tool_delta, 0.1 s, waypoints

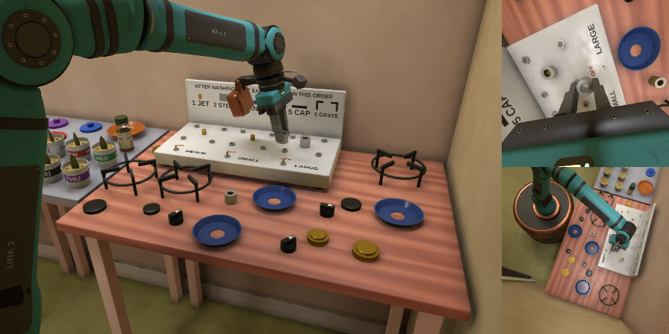R 70 411 924, 20 97 -10, -45 0 -89, 27. Camera 522, -1 48 88, 100 2 0

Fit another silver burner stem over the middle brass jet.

R438467478503500489474
